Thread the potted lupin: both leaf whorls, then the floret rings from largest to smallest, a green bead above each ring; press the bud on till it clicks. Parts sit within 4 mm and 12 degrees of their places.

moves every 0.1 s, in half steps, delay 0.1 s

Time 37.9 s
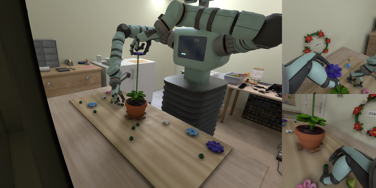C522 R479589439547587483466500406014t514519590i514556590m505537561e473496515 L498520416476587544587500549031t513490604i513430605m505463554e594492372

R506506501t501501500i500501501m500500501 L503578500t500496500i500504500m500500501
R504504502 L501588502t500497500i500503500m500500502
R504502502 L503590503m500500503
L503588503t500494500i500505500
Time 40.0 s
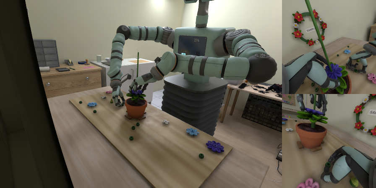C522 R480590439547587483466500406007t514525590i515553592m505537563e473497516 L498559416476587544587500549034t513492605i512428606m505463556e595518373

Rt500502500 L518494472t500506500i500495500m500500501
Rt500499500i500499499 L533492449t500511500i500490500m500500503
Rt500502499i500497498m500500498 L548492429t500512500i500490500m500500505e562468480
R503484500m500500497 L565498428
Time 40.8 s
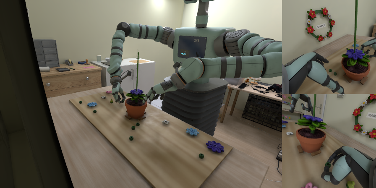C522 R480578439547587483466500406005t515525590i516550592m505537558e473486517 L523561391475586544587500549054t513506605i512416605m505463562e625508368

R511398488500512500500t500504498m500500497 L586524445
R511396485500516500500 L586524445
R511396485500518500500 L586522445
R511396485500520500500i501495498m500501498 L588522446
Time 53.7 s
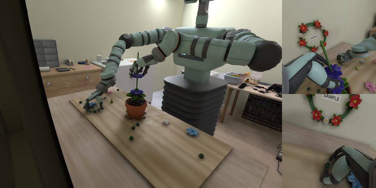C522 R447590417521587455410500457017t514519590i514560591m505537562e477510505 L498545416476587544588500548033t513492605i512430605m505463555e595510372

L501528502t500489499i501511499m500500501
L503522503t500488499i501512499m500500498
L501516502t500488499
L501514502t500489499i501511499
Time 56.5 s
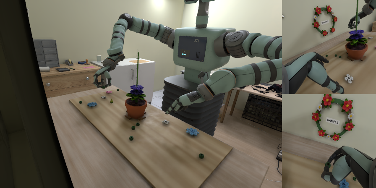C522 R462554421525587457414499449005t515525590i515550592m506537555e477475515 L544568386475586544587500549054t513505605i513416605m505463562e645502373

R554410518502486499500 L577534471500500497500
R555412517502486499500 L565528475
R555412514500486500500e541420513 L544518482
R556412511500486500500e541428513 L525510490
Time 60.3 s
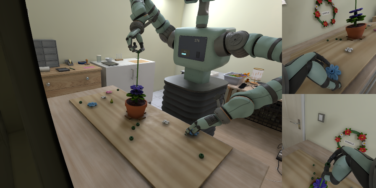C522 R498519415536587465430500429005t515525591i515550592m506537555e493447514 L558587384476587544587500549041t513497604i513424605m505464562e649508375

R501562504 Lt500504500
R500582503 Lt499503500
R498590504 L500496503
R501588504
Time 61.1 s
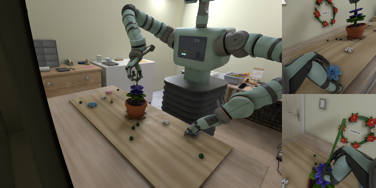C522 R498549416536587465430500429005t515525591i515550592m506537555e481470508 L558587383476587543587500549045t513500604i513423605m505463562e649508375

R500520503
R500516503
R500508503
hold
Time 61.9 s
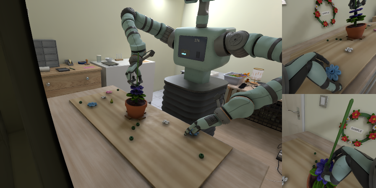C522 R498553416536587465430500429005t515525591i515550592m506537555e480474507 L558587383476587544587500549043t513499604i513424605m505463562e649508375

R500498503t500499500i500501500 Lt500488500i500512500
R500500503t500499500 Lt500489500i500506500
Rt500498500i500502500 Lt499500500
R490494513t500497500i500503500 Lt500498500i500505500m500500499
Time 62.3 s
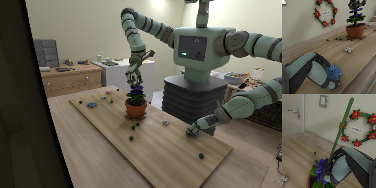C522 R498553416536587465430500429008t515523591i515551592m506537555e480474507 L558587383476587544587500549032t513492604i513431605m505463562e649507375

R476492527t499494501i499507500m500500501 Lt500494500i501510499m500500497
R453496541500502500500t499494500i499508499m500500504 Lt500491500i501512499
R431502549500506500500t500497499m500500505 L501496504i501510499m500500497
R414516547500512500500t500500499m500500505 L501484504t500488499i501511499m500500497
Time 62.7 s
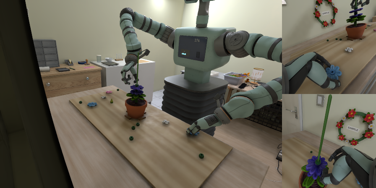C522 R488553423535587464428500431017t514518591i514559591m506537558e477474516 L558587383476587544587500549030t513492605i513435605m505463559e649507375

R408528542500520500500m500500504 L498468504t500487499
R407534538500524500500 L494444505m500500497
R405536536500526500500 L487424506
R405536536498526501500m500500501 L470416511
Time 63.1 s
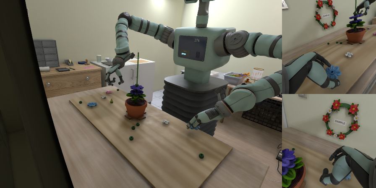C522 R467561431529586459418501443017t514519590i514560591m506537562e473481524 L556576384476587543587500549028t513490605i513435605m505463556e650500375

R407536538500526503500 L454414517t501490499i500511498m500500498
R408536536501526502500 L446416519
R407534535500526500500 L441418520
R407534535500524500500 L440420521m500499498
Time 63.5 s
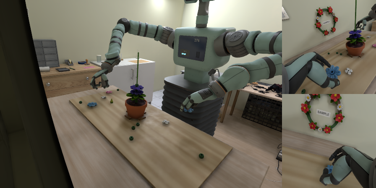C522 R446569439520587454408501460017t514519590i514560591m506537562e471489527 L545558387476587543587500549027t513489605i512436605m505463554e645496373

R410536535498524501500 L440422521
R411534534500524503500 L441420520
R417530532501524502500 L441420520
R438522522500518500500 L441420520e440490487
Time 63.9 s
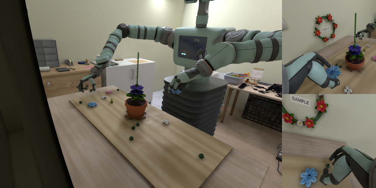C522 R426577446512587452403501477017t514519590i514560591m506537562e470496526 L532542391476587543587499549027t513489605i512436605m505462553e635495370

R460514515498512501500 L441420520e439488488
R481504508 L440420521t501492499i501508499e433488491
L441422525t501496500i501504500e428486494
L442424530t501497500i501503500m500500501e426484498
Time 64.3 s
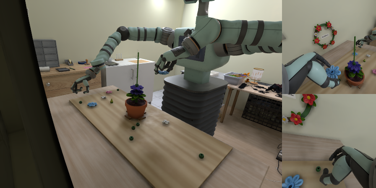C522 R420580447509587451402500482017t514519590i514560591m506537562e470499525 L518525396477587543587499549028t513489604i512436605m505462553e621492368

L441428533t500497500m500500502e423478504
L445436540t500496500i500505500
L452446545t500494499i500507499
L463464540t500493499i500508499
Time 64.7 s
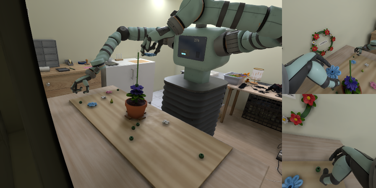C522 R420580448509587451402500482017t514519590i514560591m506537562e471499525 L505510405477587543587499549029t513490604i512436605m505462554e606486370

L479480531t500491499i501509498m500500499
L493492516501500502500t500490499i501509498
Lt500489499i501510498
Lm500500499
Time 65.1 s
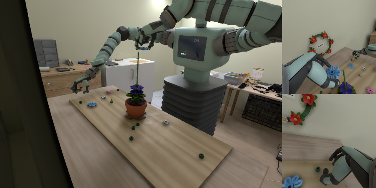C522 R420580448509586451402500482017t514519590i514560591m506537562e471499525 L502509408476587544587499549028t513490604i512437605m505462554e601485371

Li501509499
hold
hold
Lt501492500i501508499
L503496503t501496500i501505500
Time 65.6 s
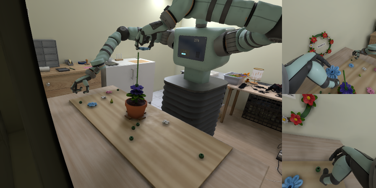C522 R420580447509587451402500482017t514519590i514560591m506537562e471499525 L502509408476587544587499549027t513489604i513436605m505462553e601485371

Lt501497500i501503500m500500501
Lm500500502
hold
Li500505499m500501502
L503498500t500495500i500506499
R506496501 L503498497t500493500i500507499m500500499
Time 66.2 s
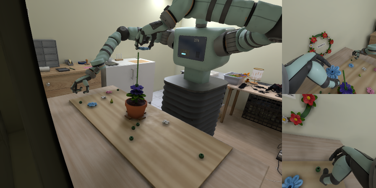C522 R420580447509587451402500482017t514519590i514560591m506537562e471499525 L503509408476587544587500549028t513490605i513436605m505463556e601485371

Lt501491499i501508499
R503498500 Lt501490499i501509499
Lt501489499i501510499m500500499
hold
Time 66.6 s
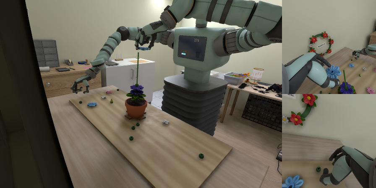C522 R420580447509587451402500482017t514519590i514560591m506537562e471499525 L503509407476587544587499549027t513489605i513436605m505463554e602485371

R504500499 L499498506t501488499i501512498m500500499
R505510493 L496498514t500492499i500509498
R506520485 L492500522t500496499i500505499
R506528479 L488500526t500496500m500500502
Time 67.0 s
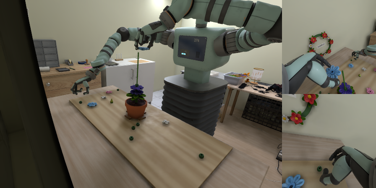C522 R421582445509587451402500482017t514519590i514560591m506537562e471501523 L501509410476587544587499549028t513490604i512437605m505463553e599485371

R506530482 L488500526m500500503
R506524485 L488500526t500494500i501506500
R505518491 L492500522t500492499i501507499
R505514496 L496500514t500490499i501508499m500500499
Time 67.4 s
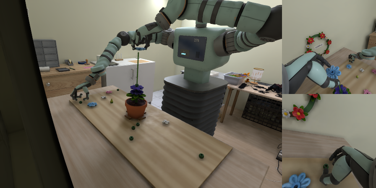C522 R421589442509587451402500482017t514519590i514560591m506537562e472507518 L498510415476587544587499549028t513490605i513436605m505463556e595485372

R504510499 L499500508t501492499i501507499
R504504499 L501504504t501494500i501505500
L501508502
L503512500i500506499m500500501
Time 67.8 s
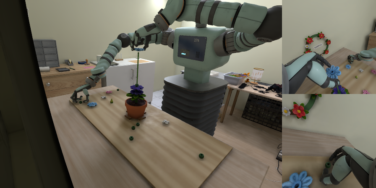C522 R421591441509587451402500482017t514519590i514560591m506537562e473509518 L498512416476587544587500549028t513489605i513436606m505463555e594486373

L503520500t500495500i500506499
L503532500m500500502
L501548502i500505499
L503568503t500493499i500506499
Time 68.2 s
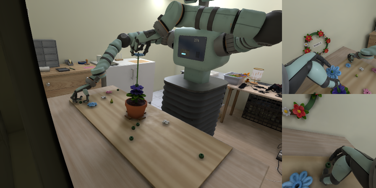C522 R421591441509587451402500482017t514519590i514560591m506537562e473509518 L498521416476587544587500549028t513490605i512436605m505463557e594490372

L503580503t500492499i501507499
L501584502t500491499i501509499m500500498
L503576500t500490499i501510499
L504558502t501489499i501511498m500500498
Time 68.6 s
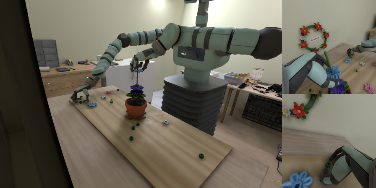C522 R421591441509587451402500482017t514519590i514560591m506537562e473509518 L498539416476587544587499549028t513490604i512436605m505463555e594501371

L503540500t501493500i501507499m500500498
L501526502t501495500i501505499m500500499
L501518502m500500501
L501516502m500500502
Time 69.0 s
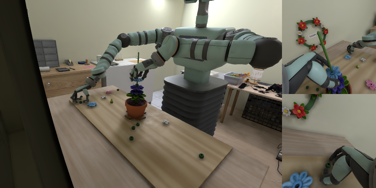C522 R421591441509587451402500482017t514519590i514560591m506537562e473509518 L498545416476587544587499549028t513490605i513436605m505463554e594506371

L501512502t500493499
Lt500492499i500507499
L503498500t500491499i500509499m500500499
Lt501490499i501510499
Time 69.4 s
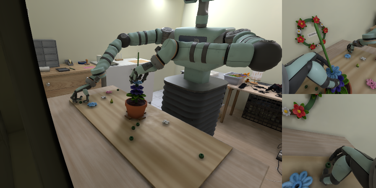C522 R421591441509587451402500482017t514519590i514560591m506537562e473509518 L498547416476587544587499549028t513489604i512436605m505463555e594507372

Lt501489499i502511498m500500498
R503496503t500505500i500495500 Lt500494499i501506499m500500499
Rt501510500i501490500 L501498502t500499500i499500500m500500501
Rt500502500i500499500 L501500502t500501500i499498500
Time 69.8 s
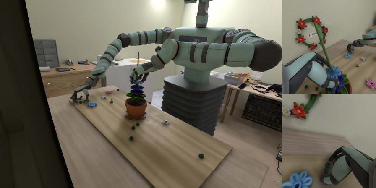C522 R421590441509587451402500482011t514523590i514556591m506537562e473509518 L498547416476587544587500549028t513490604i513436605m505463554e594507372

Rt500498500i500499500 Lt500502500i500498500
Rt500499500i500496500 L506496495t500502500i500498500
Rt500502500i500495500 L513494484t500503500i500498500
Rt501504500i501495500 L520492471t500507500i500491500m500500502
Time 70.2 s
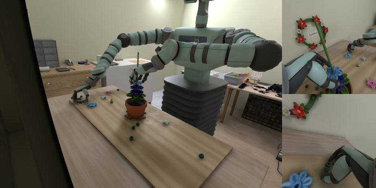C522 R421591441509586451402500482008t514523591i515552592m506537562e473509518 L499547414476587544587500549032t513492604i512433605m505463555e596507371

Rt500504500 L529492453t500510500i500488500m500501504
R504488502t500501499 L530502445500502500500t500507500m500500505
R504472502t500502498i500496498m500500498 L521520449500506500500t500503500m500500504
R508452501m500500497 L510540456500514500500m500500503
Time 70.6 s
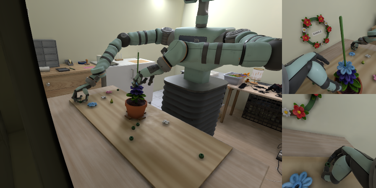C522 R422587441509586451402500482006t514525590i515550592m506537561e472507518 L504550402478587545589500546046t513500604i512422605m505463561e605506369

R518428500t501504499i501496498 L498562460500524500500
R536414496500498500500m500500497 L492574465500530500500
R558414491502490499500m500500497e501420517 L492578465498532501500m500500501
R571416488502482499500i500496498e506420513 L492578465498532501500
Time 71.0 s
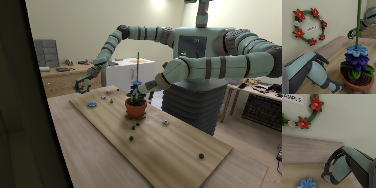C522 R428571440510587451402500479005t515525590i516550591m506537558e471492523 L503564395487586549596499527045t513500604i512421605m505463562e604514370

R577420486500480500500m500500497e507432512 L492574468498530501500
R581422485500480500500e513432513 L494562474498524501500
R579424487502480499500 L497542484498518501500
R579422487502480499500 L499524493497510500500
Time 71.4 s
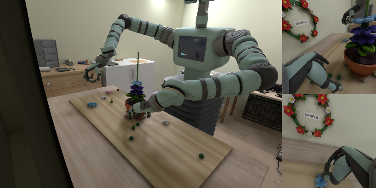C522 R447553436518587454407500464005t515525590i515550591m506537555e474477526 L501579388496586551600500508045t513500604i512421605m505463562e598526374

R579422487499480498500 L500508497497504500500
R578422485499478498500
R578424485502478499500
R578424485502480499500
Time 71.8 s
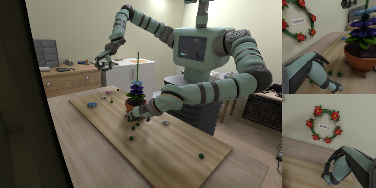C522 R464536432524587457413500450005t515525590i515550591m506537555e479464528 L501580388497587550600500507045t513500604i512421605m505463562e597527375

R578424482500480500500
R579426479500480500500e538442487
R580428478502480499500
R579432474502480499500
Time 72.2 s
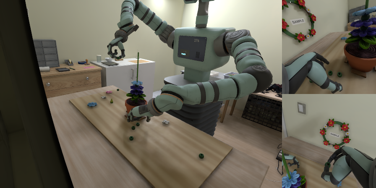C522 R481520427531587461422500438005t515525590i515550591m506537555e487451526 L501580388497587550600500507045t513500604i512421605m505463562e597527375

R576440466499480498500
R565456465499484498500
R546474470500488500500
R526486481
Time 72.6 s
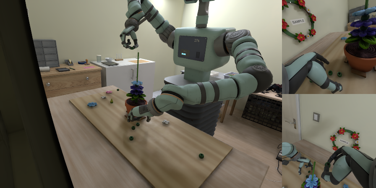C522 R493512420535587465429500430005t515525590i515550591m506537555e492446522 L501580388497587550600500507045t513500604i512421605m505463562e597527375

R511492494499498498500
R504496502
hold
hold
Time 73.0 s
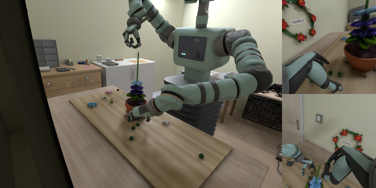C522 R494512420535587465429500429005t515525590i515550591m506537555e492446521 L501580388497587550600500507045t513500604i512421605m505463562e597527375

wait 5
R501498504 L501496504
L500496503
L500496503
hold
hold
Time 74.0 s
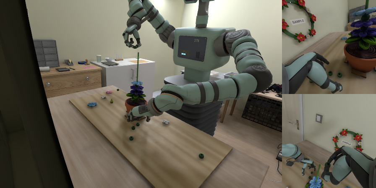C522 R494512420535587465429500429005t515525590i515550591m506537555e492446521 L501580388497587550600500507045t513500604i512421605m505463562e597527375

R506498498
R511500491
R517502486
R519504485
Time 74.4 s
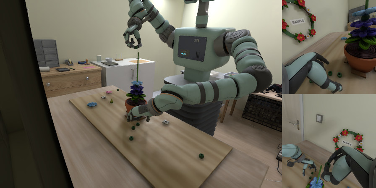C522 R496513418535587465429500429005t515525590i515550591m506537555e493446518 L501580388497587550600500507045t513500604i512421605m505463562e597527375

R514502489
R509502495
R504504502
R501506504
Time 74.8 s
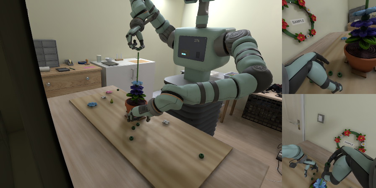C522 R498514416535587465429500430005t515525590i515550591m506537555e493446516 L501580388497587550600500507045t513500604i512421605m505463562e597527375

R500510503
R501516502e501504489
R503526503
R503536503
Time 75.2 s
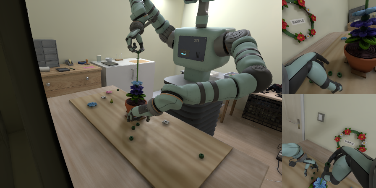C522 R498518416535587465429500429005t515525590i515550591m506537555e493447514 L501580388497587550600500507045t513500604i512421605m505463562e597527375

R503556503
R501572504
R500578503
R500574503
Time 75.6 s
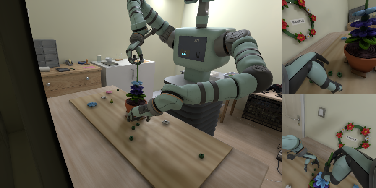C522 R498536416536587465429500429005t515525590i515550591m506537555e487457510 L501580388497587550600500507045t513500604i512421605m505463562e597527375

R503558503
R503540503
R503526503
R501520504
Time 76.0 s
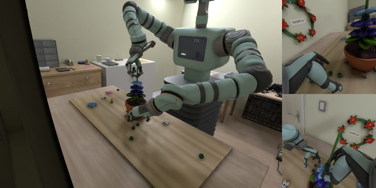C522 R498544416535587465429500429005t515525590i515550591m506537555e482467509 L501580388497587550600500507045t513500604i512421605m505463562e597527375

R501516504
R501514502
R501508502
hold
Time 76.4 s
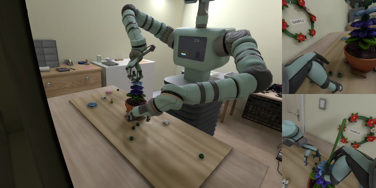C522 R498547416535587465429500429005t515525590i515550591m506537555e481470508 L501580388497587550600500507045t513500604i512421605m505463562e597527375

hold
Rt500503499i501497499m500501499
R500498503t500501500i500499500m500500499
R500500503t500499500i500501500m500499500
R498498504t500498500i500501500m500499501
